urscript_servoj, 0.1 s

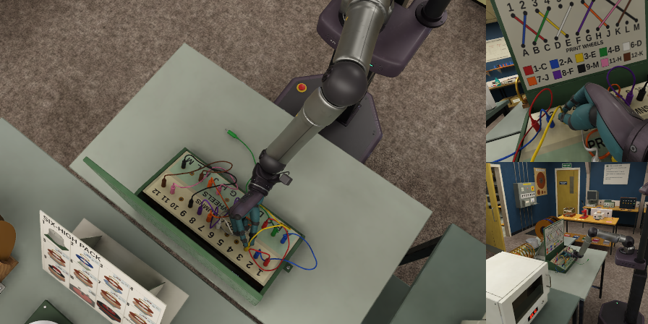R joints -17 76 -19 84 0 -61 71, 750 102 940, 65 60 -46, 76 -51 40, 0, tips 19 40 125, 17 56 127, 6 45 65, -10 42 58, -22 41 53. Torso joints 789. Base. Camera 910 214 2192, -25 -20 -95, -60 80 -1
servoj([-0.2946, 1.3266, -0.3255, 1.4589, -0.0047, -1.0687, 1.2406])
rq_move(255)
set_thumb([0.019, 0.040, 0.125])
set_index([0.017, 0.056, 0.127])
set_middle([0.006, 0.045, 0.065])
set_ring([-0.010, 0.042, 0.058])
set_little([-0.022, 0.041, 0.053])
set_torso([0.789])
set_base([0.000, 0.000, 0.0000])

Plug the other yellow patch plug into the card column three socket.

servoj([-0.2874, 1.2786, -0.3170, 1.4828, -0.0573, -0.9995, 1.2841])
set_thumb([0.016, 0.048, 0.122])
set_index([0.018, 0.045, 0.123])
set_little([-0.021, 0.041, 0.053])
set_base([0.000, 0.000, 0.0002])
